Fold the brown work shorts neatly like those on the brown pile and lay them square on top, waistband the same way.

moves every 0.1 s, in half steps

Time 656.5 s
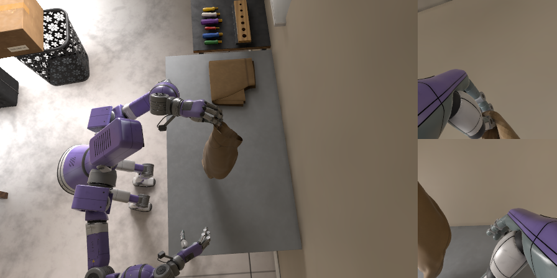C571 R483838260502564577599486509090t515494625i521600626m504599625r488600621e387834213 L508741349586547478455588512000t514462623i522453625m504453625r488453621e449799409

hold
hold
hold
hold
hold
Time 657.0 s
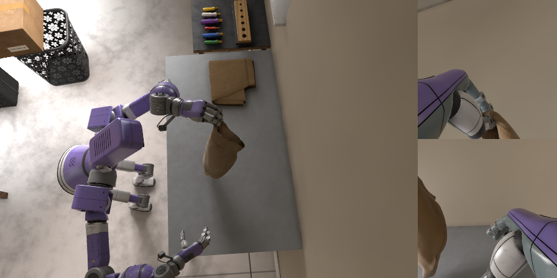C571 R483838260502564577599486509090t515494625i521600626m504599625r488600621e387834213 L508741349586547478455588512000t514462623i522453625m504453625r488453621e449799409

hold
hold
hold
hold
hold
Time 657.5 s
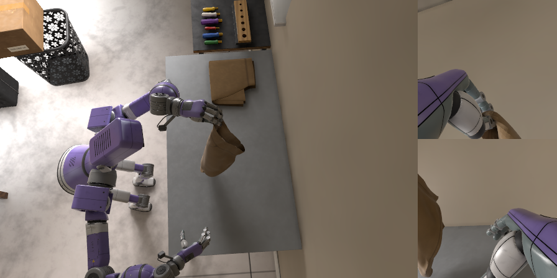C571 R483838260502564577599486509090t515494625i521600626m504599625r488600621e387834213 L508741349586547478455588512000t514462623i522453625m504453625r488453621e449799409

hold
hold
hold
hold
hold
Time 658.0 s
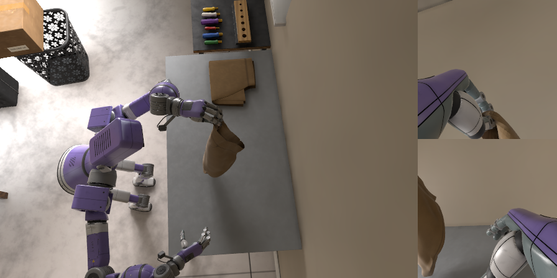C571 R483838260502564577599486509090t515494625i521600626m504599625r488600621e387834213 L508741349586547478455588512000t514462623i522453625m504453625r488453621e449799409

hold
hold
hold
hold
hold
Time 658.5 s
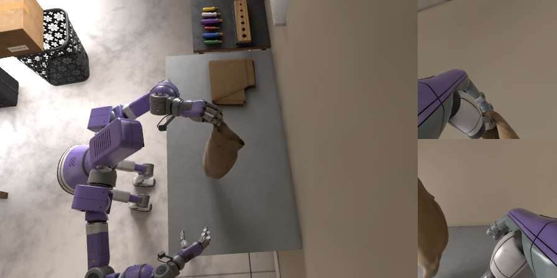C571 R483838260502564577599486509090t515494625i521600626m504599625r488600621e387834213 L508741349586547478455588512000t514462623i522453625m504453625r488453621e449799409

hold
hold
hold
hold
hold
